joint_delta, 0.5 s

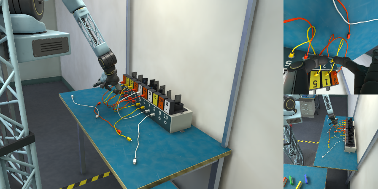R joints -41 76 -33 113 -39 -48 -19, 683 168 933, 41 28 -87, -18 96 22, 13, tips 0 -19 158, 30 124 157, 0 17 160, -30 124 157. Torso joints 842. Camera -369 -868 1493, 74 56 -37, 61 -79 4

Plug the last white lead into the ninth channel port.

R429501537430431589512500t500500500i500500500m500500500r500500500
